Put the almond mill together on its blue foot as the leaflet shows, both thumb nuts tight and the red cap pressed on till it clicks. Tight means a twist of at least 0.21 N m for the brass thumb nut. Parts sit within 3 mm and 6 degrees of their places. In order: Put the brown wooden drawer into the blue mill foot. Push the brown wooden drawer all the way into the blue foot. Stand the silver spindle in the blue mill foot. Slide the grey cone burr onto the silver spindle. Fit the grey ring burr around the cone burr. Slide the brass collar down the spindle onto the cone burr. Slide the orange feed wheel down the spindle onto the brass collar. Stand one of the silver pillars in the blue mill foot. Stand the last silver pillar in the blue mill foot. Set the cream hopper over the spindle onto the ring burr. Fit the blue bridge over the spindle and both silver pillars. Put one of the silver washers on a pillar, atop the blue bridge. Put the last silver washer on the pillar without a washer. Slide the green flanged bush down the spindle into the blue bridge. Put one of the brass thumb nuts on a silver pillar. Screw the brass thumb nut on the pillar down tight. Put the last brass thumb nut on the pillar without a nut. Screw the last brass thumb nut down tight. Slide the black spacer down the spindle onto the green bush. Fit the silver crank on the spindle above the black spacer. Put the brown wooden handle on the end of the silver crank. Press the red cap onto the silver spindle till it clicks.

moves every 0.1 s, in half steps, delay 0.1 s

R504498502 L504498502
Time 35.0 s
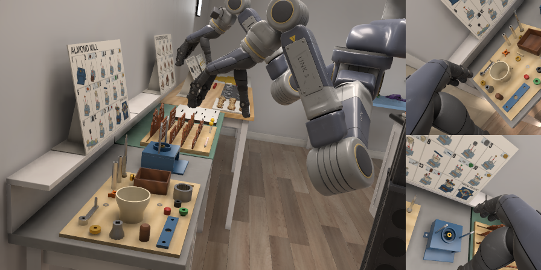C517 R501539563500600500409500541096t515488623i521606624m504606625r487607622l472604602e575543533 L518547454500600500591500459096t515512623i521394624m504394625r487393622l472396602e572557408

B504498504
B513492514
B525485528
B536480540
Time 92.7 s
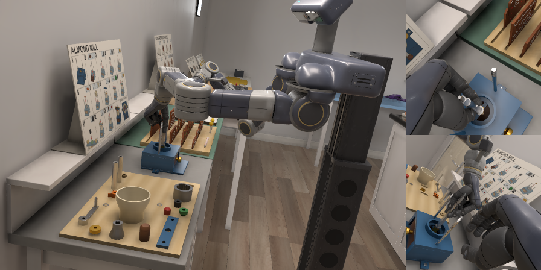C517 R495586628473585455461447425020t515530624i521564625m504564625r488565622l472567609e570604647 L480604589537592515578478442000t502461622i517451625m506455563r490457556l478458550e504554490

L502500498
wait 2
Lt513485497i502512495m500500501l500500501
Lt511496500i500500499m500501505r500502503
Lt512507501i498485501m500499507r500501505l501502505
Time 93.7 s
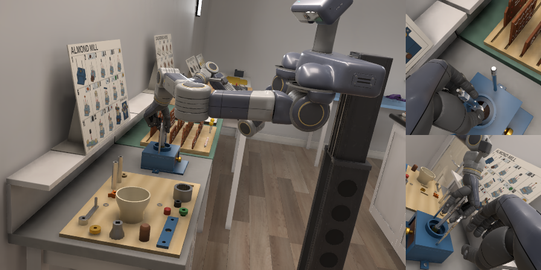C517 R495586628473585455461447425020t515530624i521564625m504564625r488565622l472567609e570604647 L479604589537592515578478442013t515472624i515433626m506457574r490460563l479461559e504554490

Li500501500r500500502
Lt499500500r500500502
Lr500500502
hold
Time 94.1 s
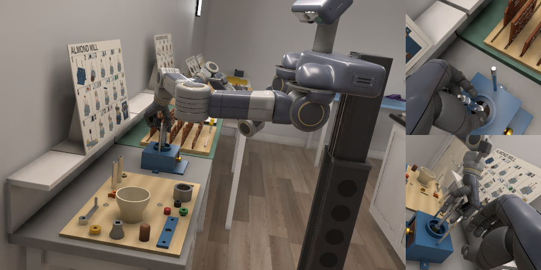C517 R495586628473585455461447425020t515530624i521564625m504564625r488565622l472567609e570604647 L480604589537592515578478442014t515474624i515433626m506457575r490459566l479461559e504554490

hold
L502476498
L502450498
L502424498e500458504
L504412498e501448508
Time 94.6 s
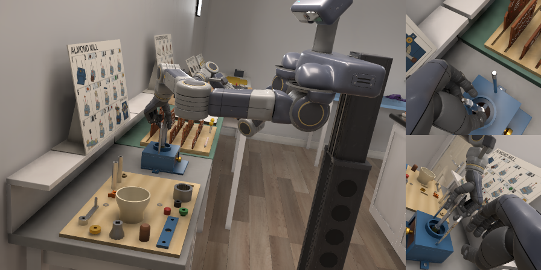C517 R495586628473585455461447425020t515530624i521564625m504564625r488565622l472567609e570604647 L479597589537592515578478442014t515474624i515433626m506457575r490459566l479461559e503549490

L504418498
L502438498
L500466498
L502490496
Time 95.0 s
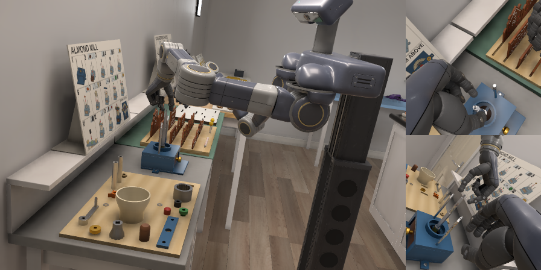C517 R495586628473585455461447425020t515530624i521564625m504564625r488565622l472567609e570604647 L479582590537592515578478442014t515474624i515433626m506457575r490459566l479461559e504542491

hold
hold
hold
Lt500504501i500495501m500500504
Lt500515502i500482502m499495522
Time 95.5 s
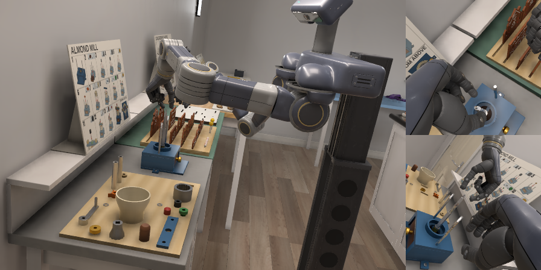C517 R495586628473585455461447425020t515530624i521564625m504564625r488565622l472567609e570604647 L480581589537592515578478442014t515474624i515433626m506457575r490459566l479461559e504542491

Lt500527501i503472500m498472543
L502498498t500532498i506470497m499449543
Lt500524496i506482497m501445525
Lt500513497i506490498m502468506
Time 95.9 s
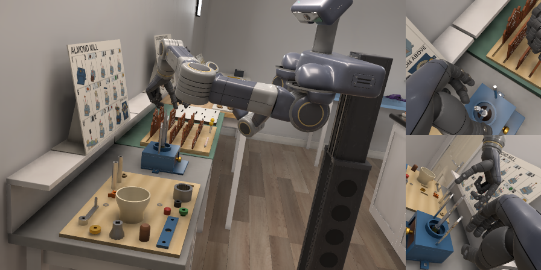C517 R495586628473585455461447425020t515530624i521564625m504564625r488565622l472567609e570604647 L479581589537592515578478442080t515504625i519401625m504419623r490459566l479461559e504542491

Li503496499m501484500
hold
hold
hold
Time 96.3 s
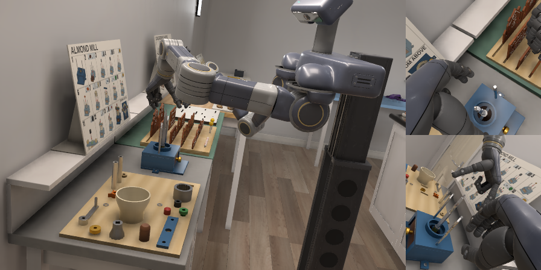C517 R495586628473585455461447425020t515530624i521564625m504564625r488565622l472567609e570604647 L479581589537592515578478442096t515513623i523394624m506394625r490459566l479461559e504542491

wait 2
L482494475502498500500t500487502i500512502m500507500
L462492449502494502500t500483502i500517502m500512500
L458498423502494504500t500485501i500514501m500512500e506508441
L467506406504494504500t500490500i500510500m500512500e512512421
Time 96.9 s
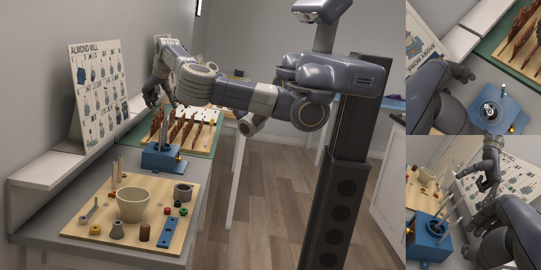C517 R495586628473585455461447425020t515530624i521564625m504564625r488565622l472567609e570604647 L475581585536592517580479443084t515502625i523405626m506401625r490459566l479461559e504543487

L481516397504494504500t500490500i500510500m500512500e520520410
L492524396502494504500t500488500i500510500m500512500e527524408
L497526398502494504500t500490500i500511500m500512500e532528413
L501530400502494502500t500491500i500505500m500512500e538530417
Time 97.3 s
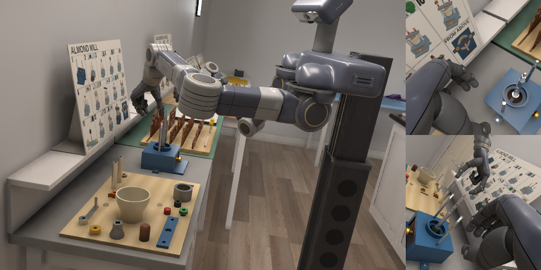C517 R495586627473585455461447425020t515530624i521564625m504564625r488565622l472567609e570604647 L469584563532592521583483447055t515488625i523419626m506416625r490459566l479461559e508546468

L501530398502494502500t500498500i500506500m501505500e546528418
L501530398502494504500t500497500m501504500e549530426
L501530398502494504500t500498499i500504499e553534432
L501530398504494504500t501491498i500505499m500505499r500500498l500499499e558536438
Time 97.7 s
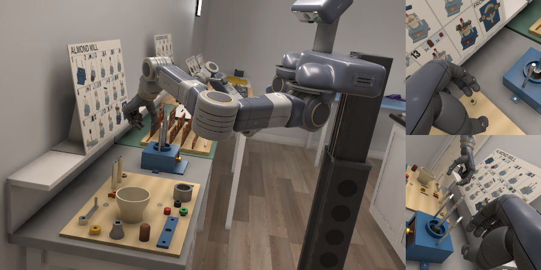C517 R495586627473585455461447425020t515530624i521564625m504564625r488565622l472567609e570604647 L469592538529593525586487451038t515480625i523428626m507427625r490459566l479461559e521555446

L499528400504494504500t500499500i501500500m500501500r500501500l500500501e560532444
L501530400502494502500i500498500r500500501l500500501e557530454
L501530400502494502500r500500501e561532457
L501530398502494504500t500501500i500499500e562532463
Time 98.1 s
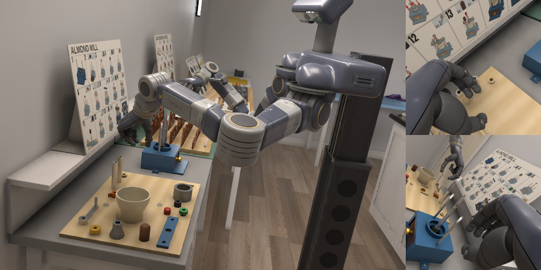C517 R495586627473585455461447425020t515530624i521564625m504564625r488565622l472567609e570604647 L468598516525593529589490455034t515478624i524429625m507429625r490460566l479461560e535562434

L501530398502494504500e560530470
L501530400500494504500e553530478
L501528400500494504500e551528482
L499528400502494504500e547526487
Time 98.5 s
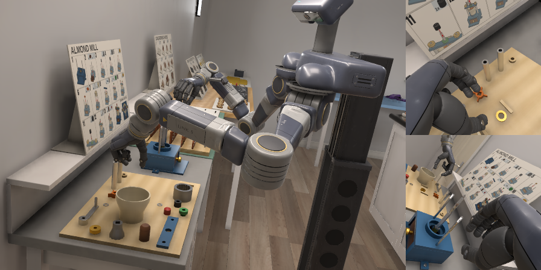C517 R495586627473585455461447425020t515530624i521564625m504564625r488565622l472567609e570604647 L467605494521593531591494459035t515478624i524428625m507429625r490460566l479461560e549569428

L499530400502494504500e541524491
L501530400502496504500e534524496
L499530402502494504500e528520498
L499530406502494504500e520520501
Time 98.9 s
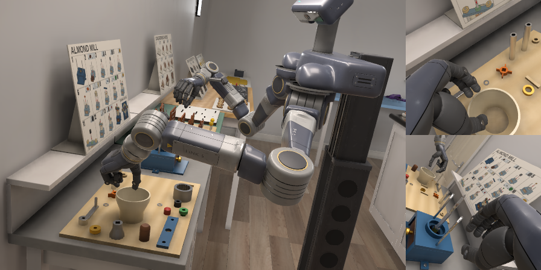C517 R495586627473585455461447425020t515530624i521564625m504564625r488565622l472567609e570604647 L466612472517593534593497462035t515478624i524428625m507429625r490460566l479461560e557574426

L499528424500496504500e510514501
L498522444500496502500
L500510472
hold
